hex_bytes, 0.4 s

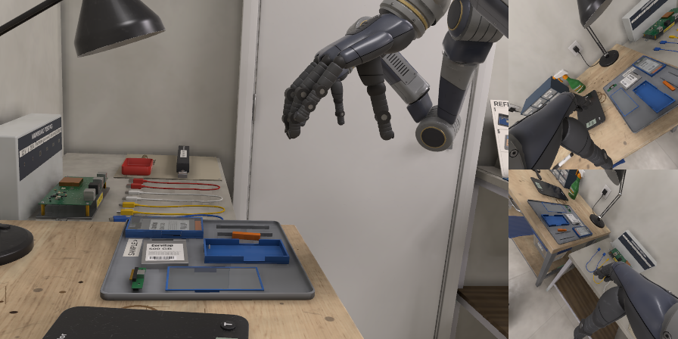R 166 140 1198, 0 100 0, -87 0 -49, 96, tips 15 -12 123, 21 106 124, 4 106 125, -13 107 122, -28 104 102. L 109 80 618, 0 100 0, 100 0 8, 96, tips 15 12 123, 21 -106 124, 4 -106 125, -13 -107 122, -28 -104 102. Base. Camera 1224, 1 22 98, 100 -6 0

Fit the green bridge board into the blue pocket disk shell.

8157E27F07FC7F68000008008008008008008008008008008008008008008008007F58197F9804808800000800800800800800800800800800800800800800800800A3760C85C
